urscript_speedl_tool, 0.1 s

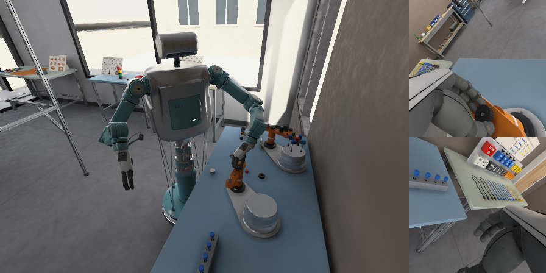R -332 599 622, 0 100 0, 26 0 -97, 59, tips 15 10 124, 21 84 125, 4 84 126. L 160 681 802, 0 100 0, 74 0 68, 27, tips 15 -24 125, 22 -67 125, 4 -65 125. Base. Camera 852, -1 53 85, 100 3 0

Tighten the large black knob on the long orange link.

speedl(in_tool([0.000, 0.000, 0.000, 0.00, 0.00, 0.00]), a=5) # right
rq_move(98) # right
set_thumb([0.000, 0.000, 0.000]) # right
set_index([0.000, 0.000, 0.000]) # right
set_middle([0.000, 0.000, 0.000]) # right
speedl(in_tool([-0.005, -0.002, 0.004, 0.00, 0.00, 0.00]), a=5) # left
rq_move(190) # left
set_thumb([0.000, -0.027, -0.008]) # left
set_index([-0.005, 0.027, -0.004]) # left
set_middle([0.000, 0.000, 0.000]) # left
set_base([0.000, 0.000, 0.00])
